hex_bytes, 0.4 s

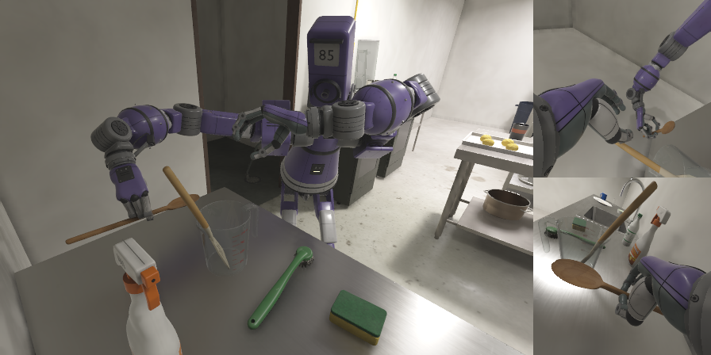R -274 391 551, 19 98 -1, 44 -9 -89, 0, tips 17 36 105, 19 55 107, 6 45 63, -10 43 56. L -38 209 581, -73 65 -19, 67 64 -38, 41, tips 15 -19 124, 21 -75 126, 4 -75 125, -12 -75 122. Camera 500, 1 45 90, 100 -2 0

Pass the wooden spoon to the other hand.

C2475A63B68A9E0623FFF800800800800800800800800800800800800A7D6BC76D8DFB0B70B936800800800800800800800800800800800800
